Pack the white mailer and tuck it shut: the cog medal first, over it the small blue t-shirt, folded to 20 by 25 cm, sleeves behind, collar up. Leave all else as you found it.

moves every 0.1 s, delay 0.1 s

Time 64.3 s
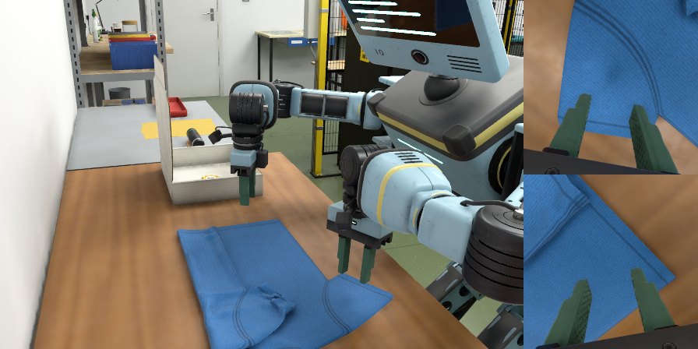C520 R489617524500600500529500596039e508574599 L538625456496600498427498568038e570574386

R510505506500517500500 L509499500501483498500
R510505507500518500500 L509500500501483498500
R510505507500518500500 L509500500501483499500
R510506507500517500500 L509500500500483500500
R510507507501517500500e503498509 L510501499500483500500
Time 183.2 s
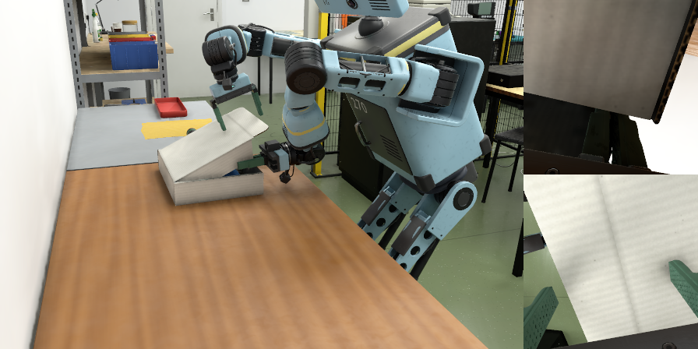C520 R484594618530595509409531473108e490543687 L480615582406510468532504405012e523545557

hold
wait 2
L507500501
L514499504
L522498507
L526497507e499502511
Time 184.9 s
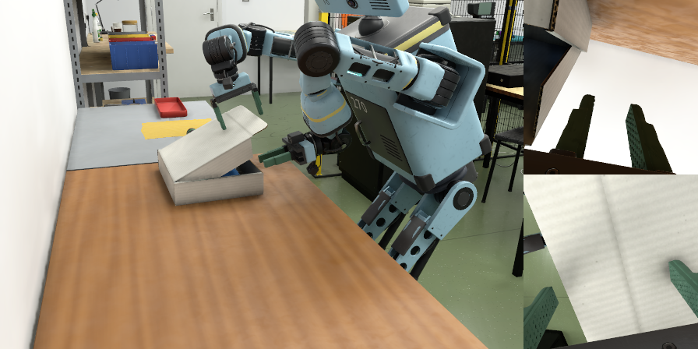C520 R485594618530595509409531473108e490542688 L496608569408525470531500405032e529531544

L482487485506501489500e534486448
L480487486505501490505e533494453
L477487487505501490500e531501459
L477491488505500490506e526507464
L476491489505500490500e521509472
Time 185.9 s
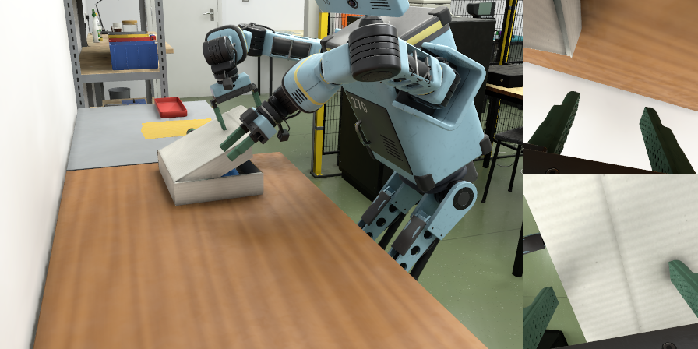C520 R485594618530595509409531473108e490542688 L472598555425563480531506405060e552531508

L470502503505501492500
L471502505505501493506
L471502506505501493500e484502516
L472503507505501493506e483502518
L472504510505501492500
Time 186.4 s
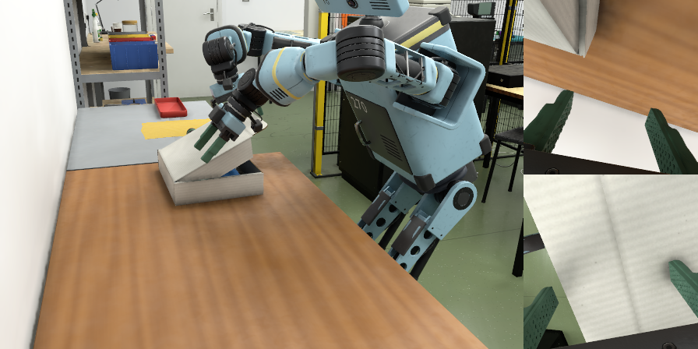C520 R485594618530595509409531473108e490543688 L456599557436576488531511405071e545532515

L472504512506501492507
L474506513505501493500
L475506515504501494507
L477507518503501495500
L479508520502501496506
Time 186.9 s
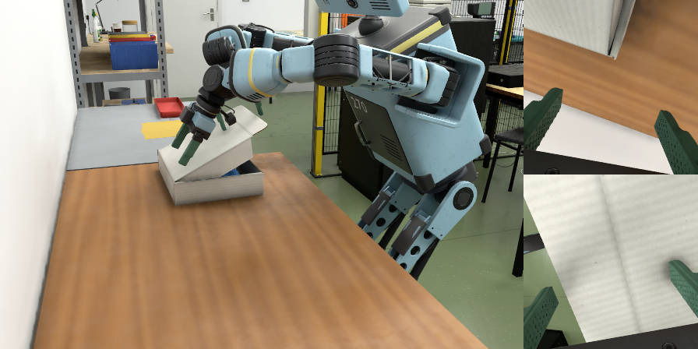C520 R485594618530595509409531473108e490542688 L442602564448585497531516406090e535538526

L480509522502501497500
L481511523501500498505
L482512523501500498500
L484513522501501498503
L486516521502501497500
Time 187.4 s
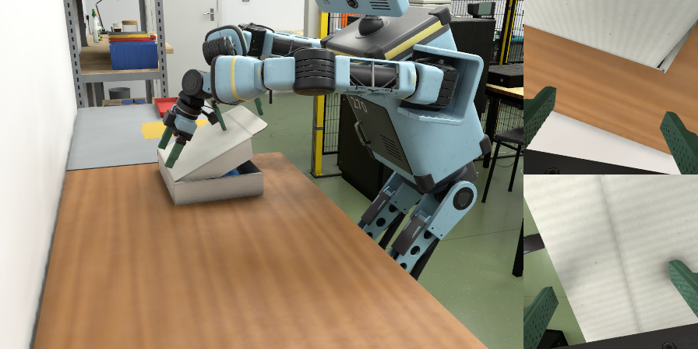C520 R485594618530595509409531473108e490542688 L431607575454589501531517406101e526547543

L488520519502501497500
L492525515501501497500
L496527511501500496500
L498523506501500497500
L498517503
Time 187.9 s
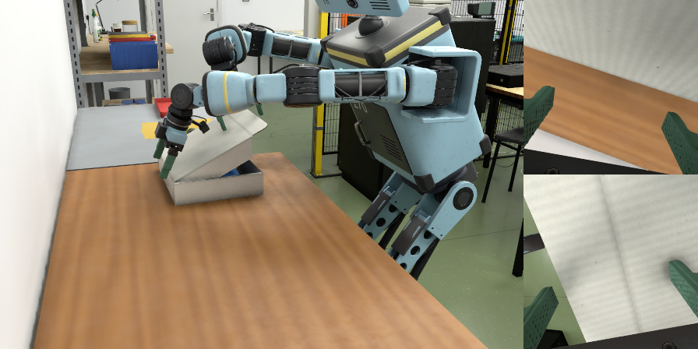C520 R485594618530595509409531473108e490542688 L427619584460592504531517406104e522559561

L499509501500500500500
hold
L500500500500500500500
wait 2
R499501501
R498501502
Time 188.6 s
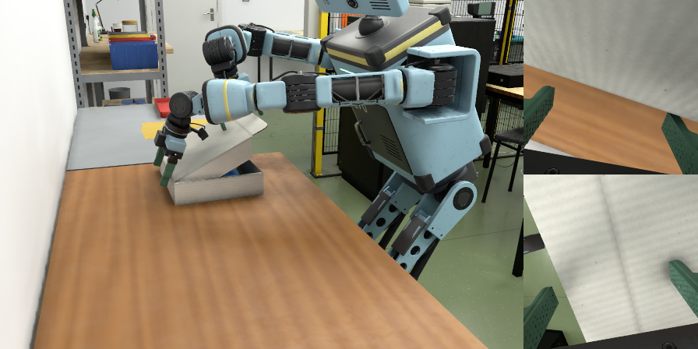C520 R485594618530595509409531473108e490542688 L426624585462592505531517406104e522563565

R497502502 L501501501
R497502503500499501500 L501502501
R497502503 L501502500
R497502503499499501500 L501502501
R496503502 L501501501
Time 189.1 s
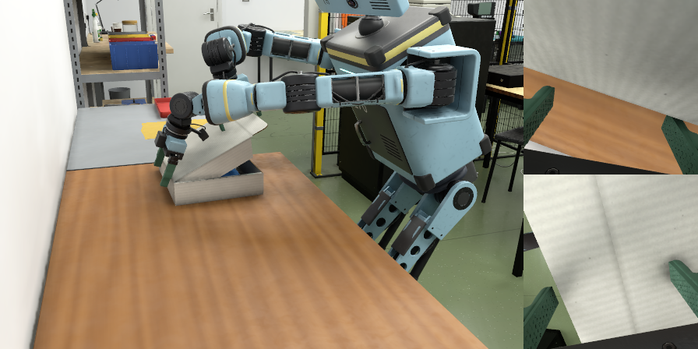C520 R483595619529595509409531472108e490543689 L427625585462592505531517406104e522563564

R496503502500500501500 L501502501
R495503502500499502500 L501501500
R496502501499499502500 L501501500
R496501500499500503500
R497501499499500504500
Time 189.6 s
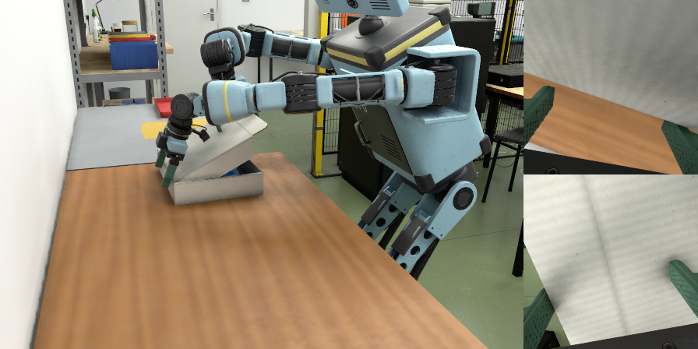C520 R481596620527596509409528471108e490543690 L427625586462592505531517406104e522563563

R497501499498500505500
R497501499498500505500
R497501499498500505500
R497502498498500505500
R497502499499500504500
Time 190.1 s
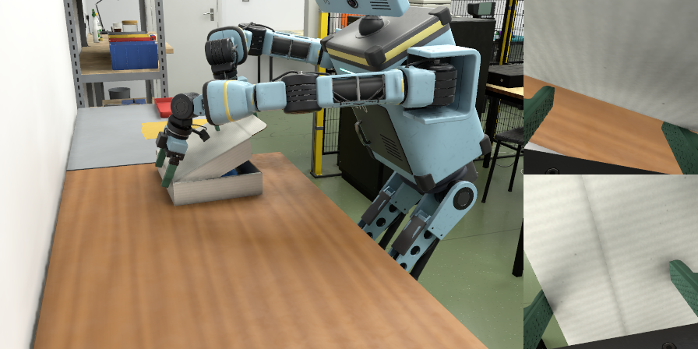C520 R480596620519598506407520470109e490542692 L427625586462592505530517406105e522563563

R498501499499500503500
R498501499499501502500
hold
hold
R498502499500500502500
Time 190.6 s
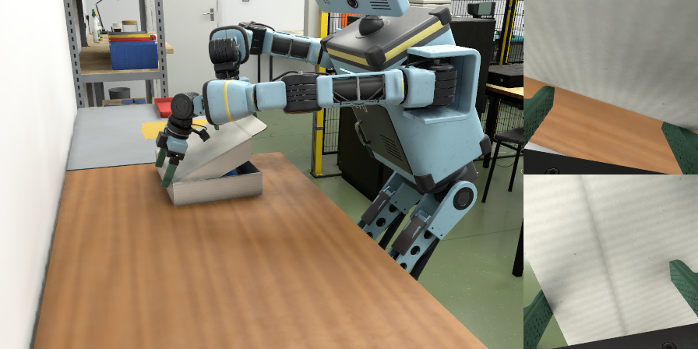C520 R480596620515599504406515470109e490542693 L427625586462592504530517406105e522562563

hold
R497503499499501503500
R496503498499501504500
R496503498499501504500
R496503498499500504500
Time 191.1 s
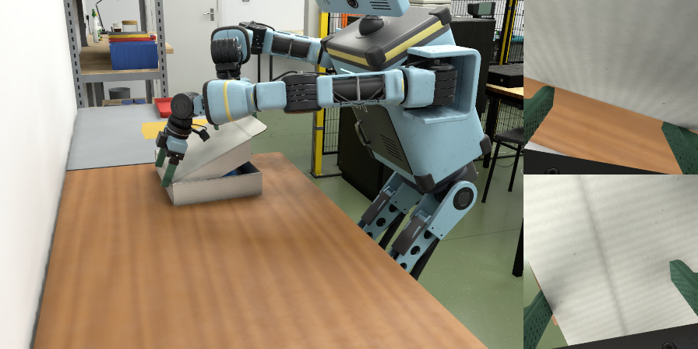C520 R479597620511599504406512469109e490541693 L427625586461592504530517406105e522562563

R496504498
R496503498499501503500
hold
hold
R496502498499501501500
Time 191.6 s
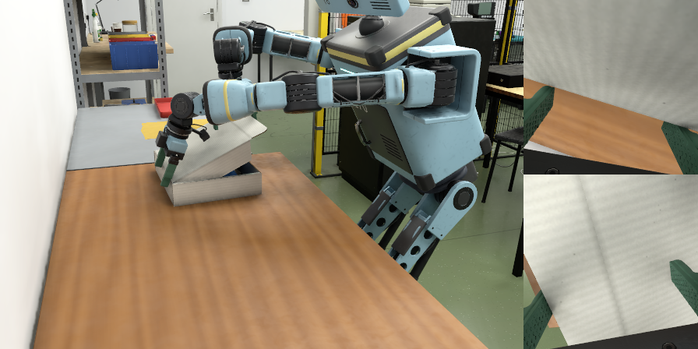C520 R479597620508600503405508469110e490541694 L427625585461592504530517406105e522562563

hold
hold
hold
R497503497499501502500
R496504497499501503500
R495505496499502504500
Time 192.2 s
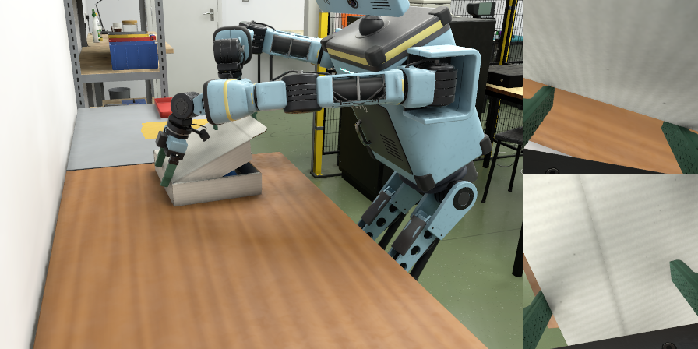C520 R479597620507600503406508468110e490541694 L427624585461592504530517406105e522562563

R495505496499502504500
R495505496498501504500
R495505496
R495504496499502503500
hold
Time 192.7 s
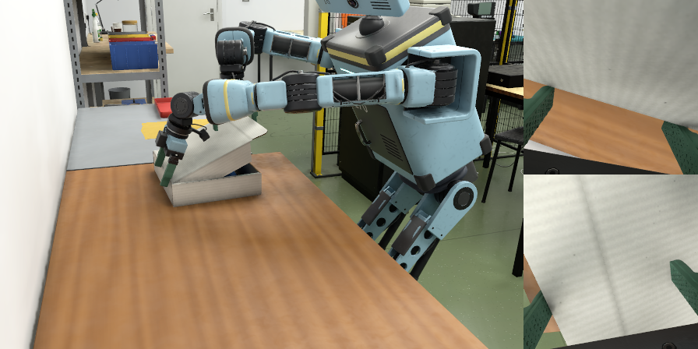C520 R479599619504600501406504468110e490541695 L427624585461592504529516406105e522562563

hold
hold
R496504497
R498507498
R501509498
R503511498498502503500 L501505504
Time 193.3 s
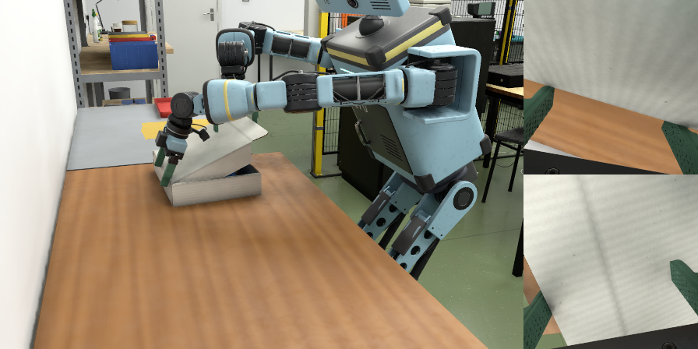C520 R479600619503600502405503468110e490542695 L427624585461592504529516406105e522562563

R504512498
R504513499499501503500 L501506504502499499500
R504512499499501504500 L500506503
R504512499499500504500
R504512500499500503500 L500504502
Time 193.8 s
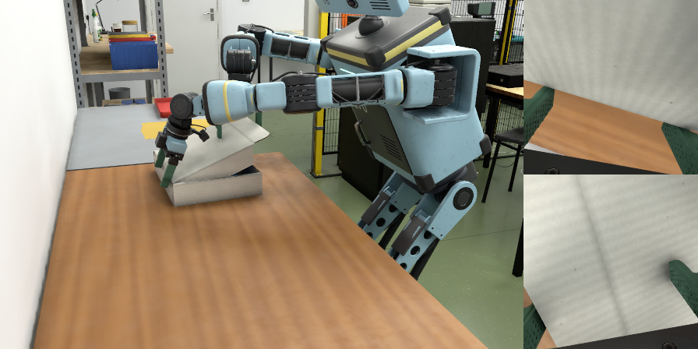C520 R481606619497600499405497469108e490543696 L427625585462592504530516406104e522563565

R503512500498500503500
R503513501498500504500
R502513501498500504500 L499502501
R502513501499500505500e500500501
R502512501499500505500e500502500
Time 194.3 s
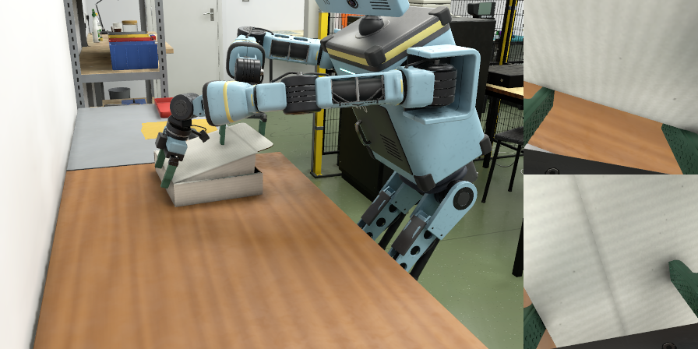C520 R483612619489599496405489470108e490546697 L427626586462592504530517406105e522563565

R502512500499499504500e498520503
R501513500498500504500e497540507
R501514500498500504500e499548506
R500512500498500504500e502546505
R499511500498500505500e504540503
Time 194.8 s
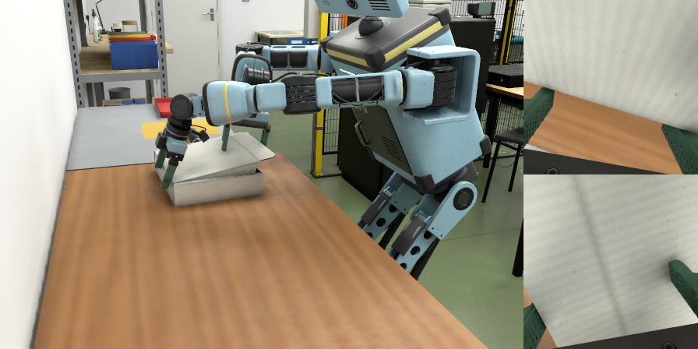C520 R484618619480598494407479470108e489559700 L427626586462593504530516406105e522564565

R498511500498500506500e504532502
R497509499498500506500e505528502
R496507499498500507500e505524501
R496505498498500507500e504518501
R497503498498500507500e504517501
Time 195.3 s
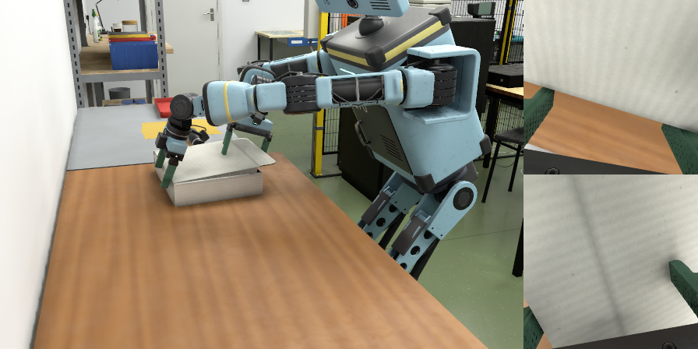C520 R483623619468594490410467471108e491576701 L427626586462592504530517406104e522564565

R498502499498500506500
R499501499498500504500e503509502
hold
hold
hold
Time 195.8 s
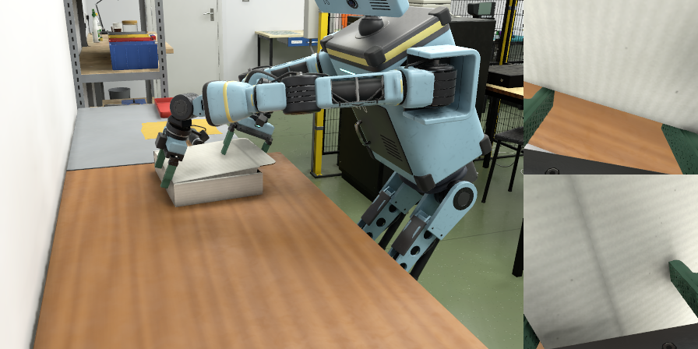C520 R482623618461591487413459472108e493582702 L427626586462592504530517406104e522564565

R501499500501500498500
R503498501502499496500
R506497501503499493500
R507496501503499490500
R506495500504499489500
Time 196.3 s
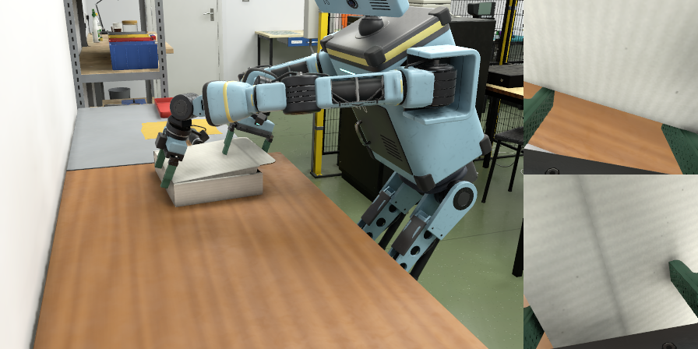C520 R484622619469594490410467470108e493581701 L427626586462592504530517406104e522564565

R505495500504499489500
R505495499504499489500
R504495499504499489500
R503494499504500490500
R502493499504500490500
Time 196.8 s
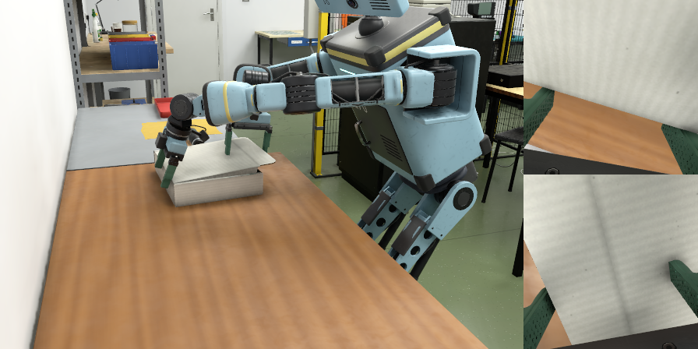C520 R486619619489599496406488467108e492579697 L427626586462592504530517406104e522564566

R502493499504500490500
R501494499503500490500e497490492
R500497498503500491500e497487493
R498498497503501492500
R496500495502500495500
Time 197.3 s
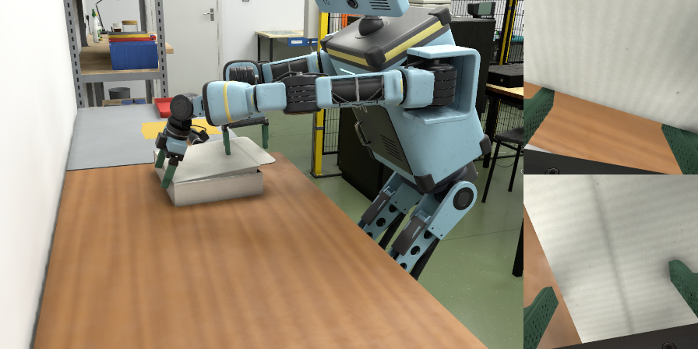C520 R487616618507600502406507467108e490575693 L427626586462592504530517406104e522564566

R494501495
R495504496499500503500
R496506498498501507500
R498508500497500508500
R498509500497500508500
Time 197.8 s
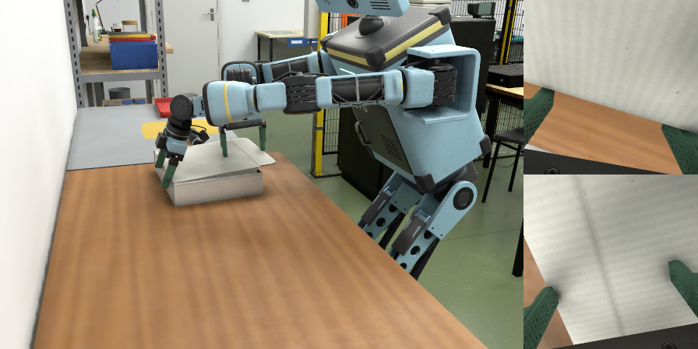C520 R485618616503600502406504467108e490575691 L427626586462592504530517406104e522564566

R498508500496500509500e500500508
R499507499496500510500
R499505499496500511500
R499505499496499510500e502508506
R498505499497500508500e503510505
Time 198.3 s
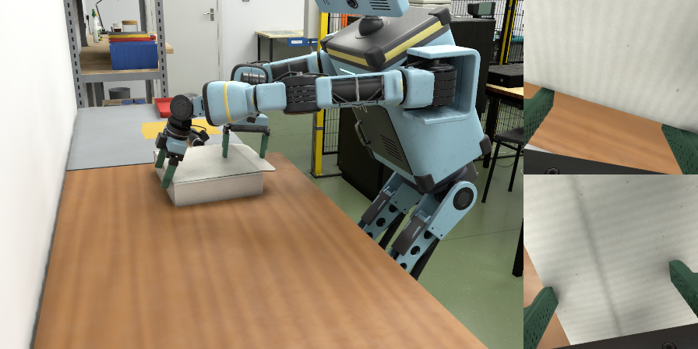C520 R484621616485599495407485467108e491576695 L427626586462592504530517406104e522564565

R498505499498500506500
R498504499499500504500
hold
hold
R498504499499500503500
R497505499498500505500
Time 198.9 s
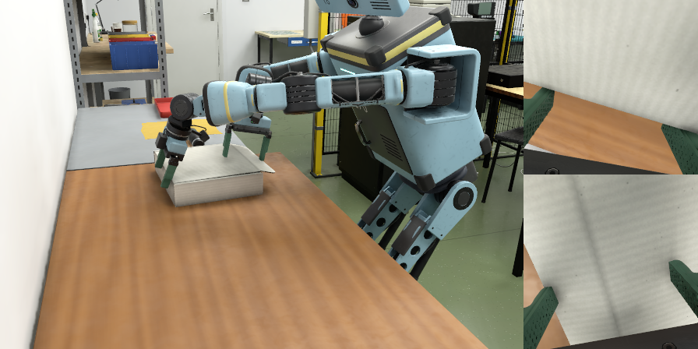C520 R484621616479598493408478468108e491578696 L427626586462592504530517406104e522564566

R496506499497500508500
R495506499497501509500
R493506498497501510500
R492506497496500510500
R493506498496500510500
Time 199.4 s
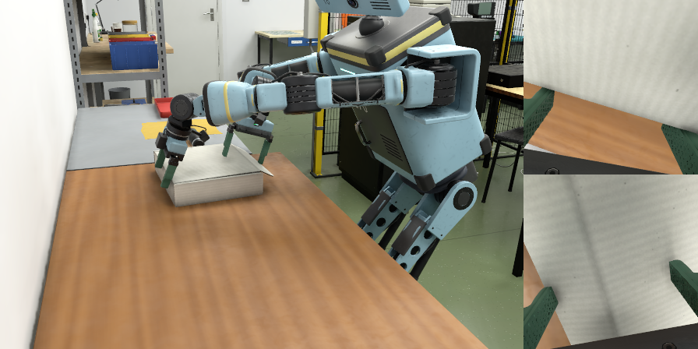C520 R483623615468594489411466469109e492579698 L427626586462592504530517406104e522564566

R494506498496500510500e504514504
R495506498497500509500e505518503
R495506499497501508500e505515502
R494504498499501504500e502506501
R494502498500500501500e501502499
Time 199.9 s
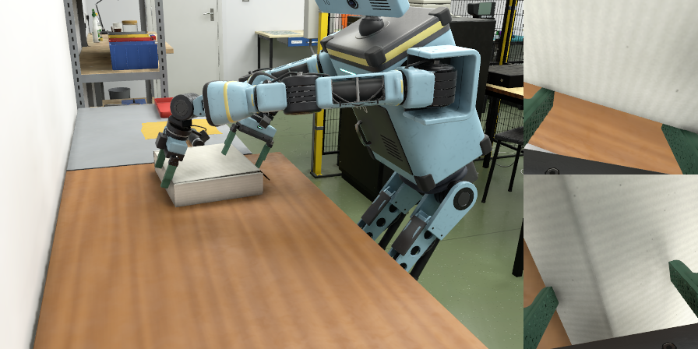C520 R482623615456588484417453471108e493584700 L427626586462592504530517406104e522564565

R493499498500500500500
R493496498500501500500
R494495498
R495495498
hold
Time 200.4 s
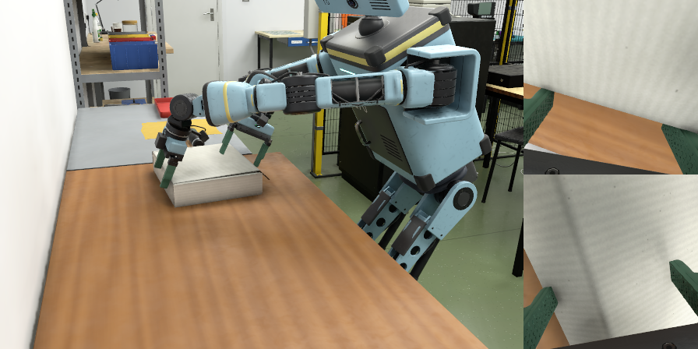C520 R481622615458590485416455470109e493583699 L427626585462592504530517406104e522564565

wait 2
R497501499
R498503499500500501500
R499505499
R500507499
R501509499499500501500
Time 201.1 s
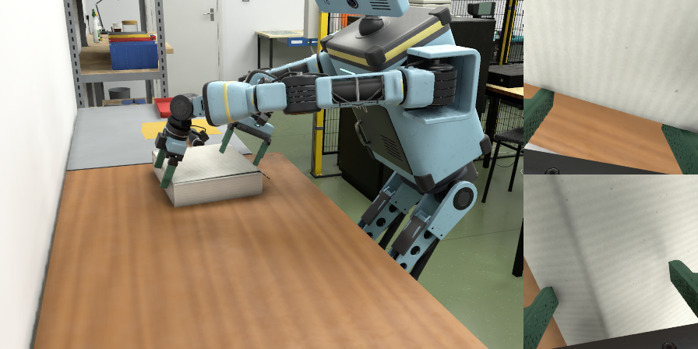C520 R480621614457589485416455470107e493583698 L427626585462592504530517406104e522564565

R501511499499500502500
R500512499499500503500
R500513500499500504503
R498514500498500506500
R496513500498501507500
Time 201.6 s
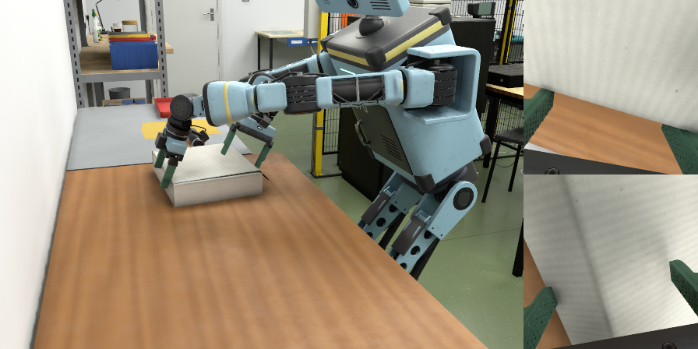C520 R482623614455588483418452470109e494585699 L427626585462592504530517406104e522564565

R494513499498501507500
R494514499498501506500
R494514499
hold
hold
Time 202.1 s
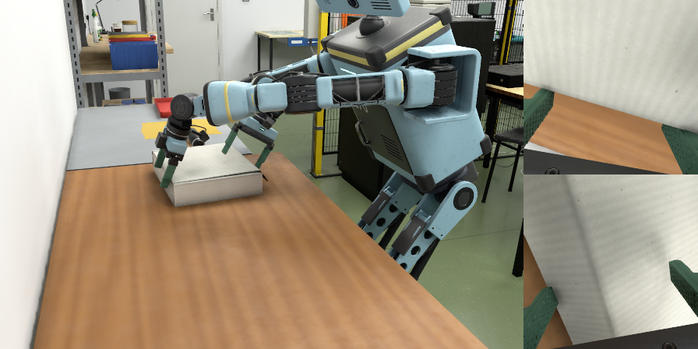C520 R481623614450585482420447471108e494586700 L427625585461592504530517406104e522564566

hold
hold
hold
hold
hold
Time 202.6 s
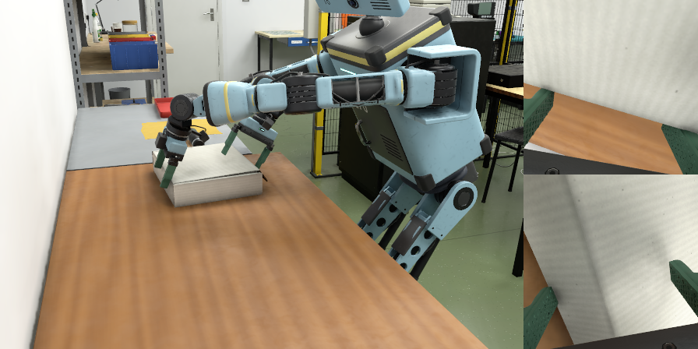C520 R481624614451585482420447471109e494586700 L427626585461592504530517406104e522564566

hold
R495511499
R496510500
R497508500e503509502
R499507501e504509502
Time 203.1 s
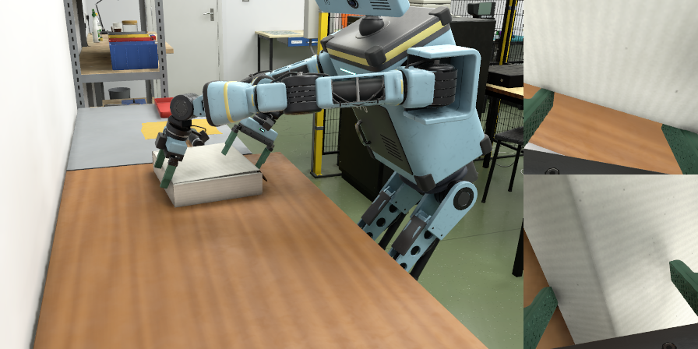C520 R481624614450585482420447471109e494586700 L427626585461592504530517406104e522564565

R501506501e503508502
R501505502e503507502
R502505502e503507502
R502502501e503505501
R503502501e502505501
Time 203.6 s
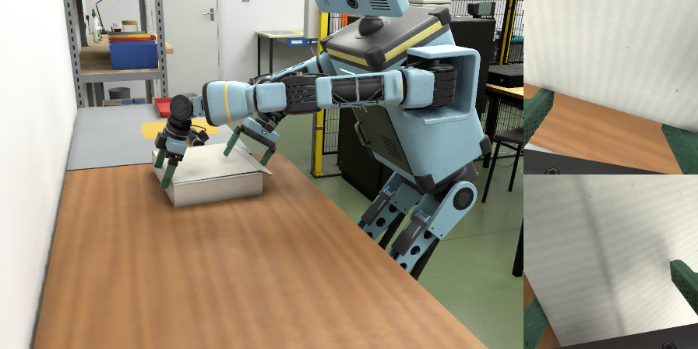C520 R483626615448584482421445472110e496589700 L427626585462592504530517406105e522563565

R502502501
hold
R500501500
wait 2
R500500500
hold
R501499500500500499500
R502498501501500497500
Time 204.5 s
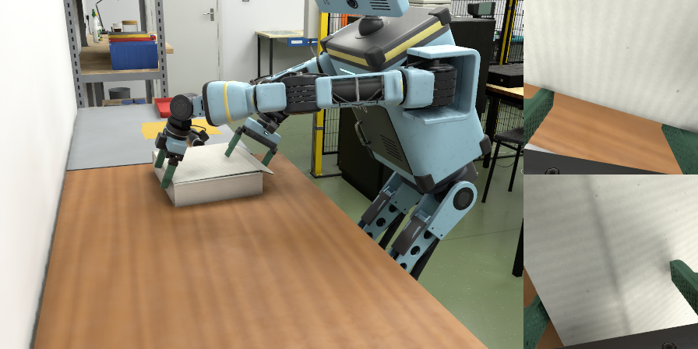C520 R483626615448583482422445472110e496591700 L427626586462592504530517406105e522563565

R503497501502500495500
R503497501503500493500
R502497501503500492500
R500497500503500492500
R499498500
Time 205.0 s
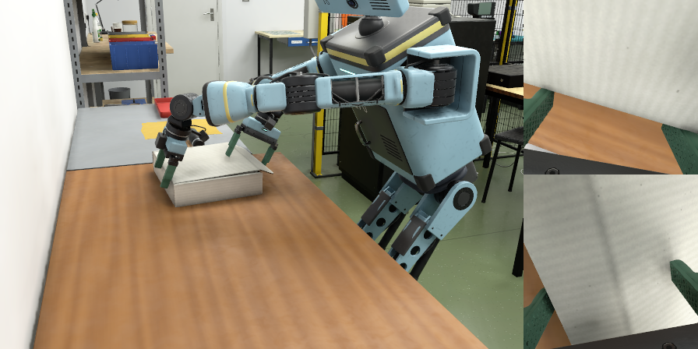C520 R485625616457589485416454470110e495590699 L427626586462592504530517406104e522564565

R497498499
R495499498500500501500
R493499497499500503500
R492499497498500504500
R491499497498500504500
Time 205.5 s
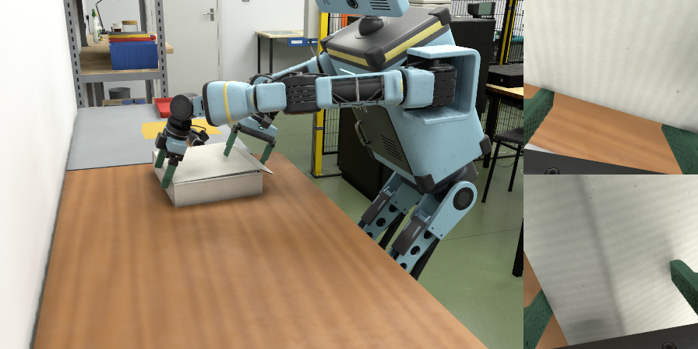C520 R483624615459590486415457469110e495589698 L427626586462592504530517406104e522564565

R492498497
R492496497
R492495497
R492495497
R494494498
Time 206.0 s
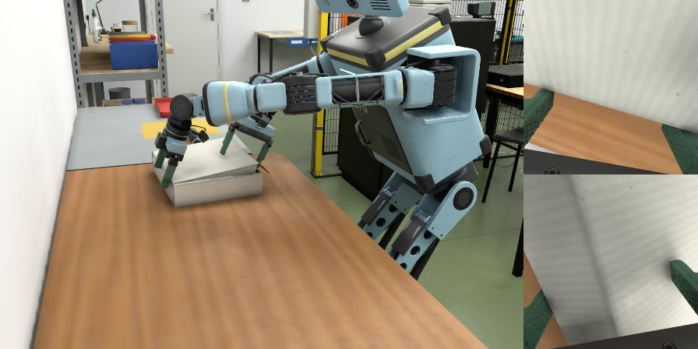C520 R481622614457589485417454469110e495588698 L427626586462592504530517406104e522564565

R495494498
R495495498
R495496498
hold
hold
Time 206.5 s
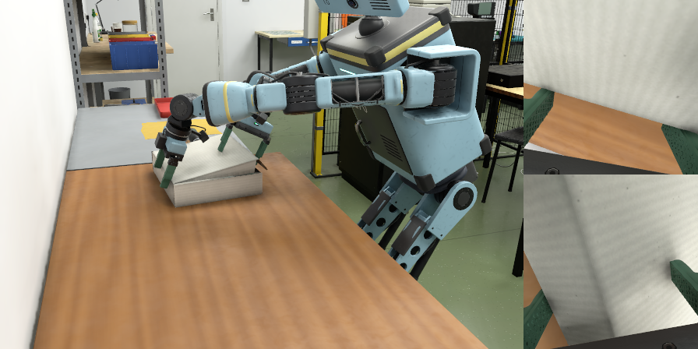C520 R479620614457589485417454469110e494587698 L427626585462592504530517406104e522564565

R497499499
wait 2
R496498498
R495497498500501500500
R494496498500501499500
R493495497500500498500
R493494497500500498500
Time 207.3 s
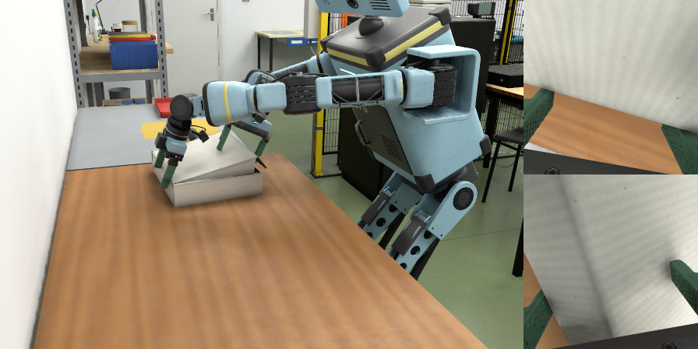C520 R479619613458590485416456469110e494586697 L427626585462592504530517406104e522564565

R493494497501501497500
R493494498501501497500
R493494498501501497497
R493495498501501498500
R493495498501501498493
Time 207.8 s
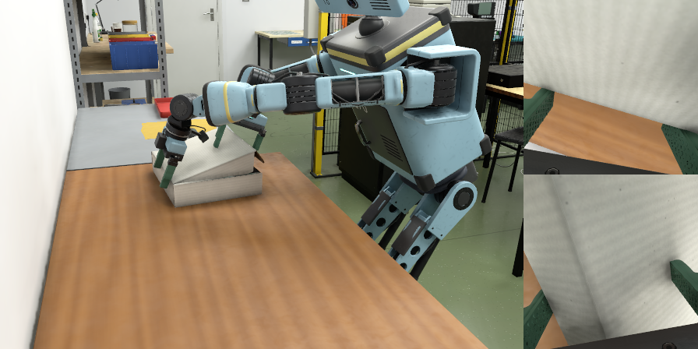C520 R477615613464592487413462468110e493584695 L426626585461592504530517406104e522564565

R494496498
R496498499501501497493
R496498499
R497499499501501496491
R497499499501501496500
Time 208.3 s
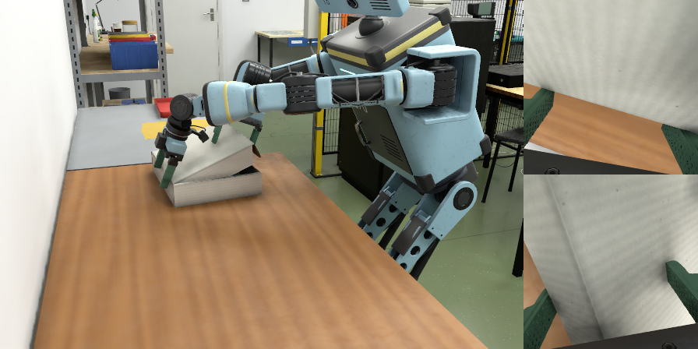C520 R475612612465593487413463468102e492581694 L427626585461592504530517406104e522564565

R498502500502501495490
R498502500502501494500
R500504501503501493490
R500504501503501493500
R501505501503501491490
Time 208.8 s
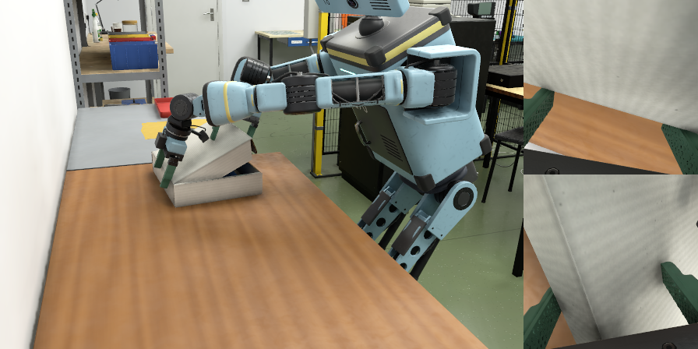C520 R473609611464592487413462468093e491580693 L427626585462592504530517406104e522564565

R500505501503501491490
R501505501503500491490e499496496
R500504501503500491490
R500504501503500491490
R500503500503501493500
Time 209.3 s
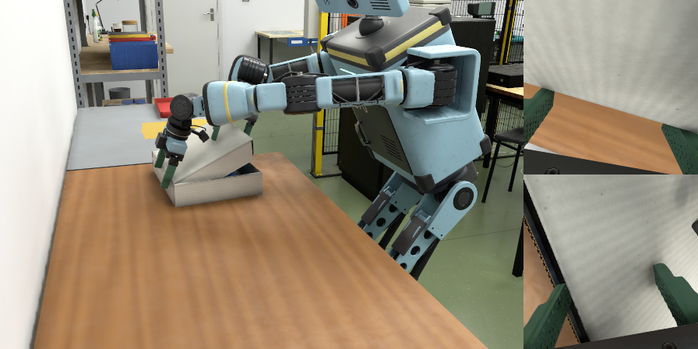C520 R473608611469594489411467467079e491578692 L427626586462592504530517406104e522563565

R499501500502501495496 L500502501
R498501500
R499502500501500497500
hold
R499502500
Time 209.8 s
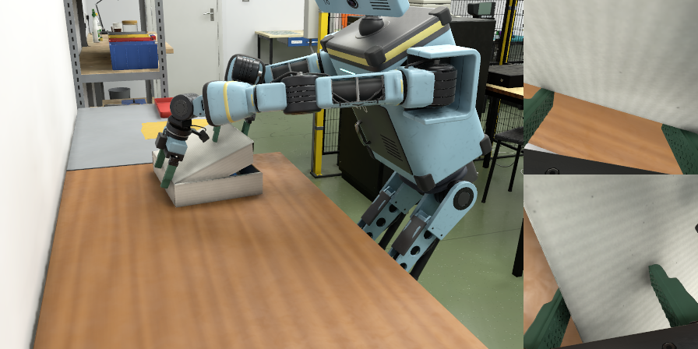C520 R473608611475596491409474467072e491578690 L427626586462592504530517406104e522564565

hold
hold
R499504500500501500500
R499505500499501501500
R500508500499500502500
R500509501499500503500
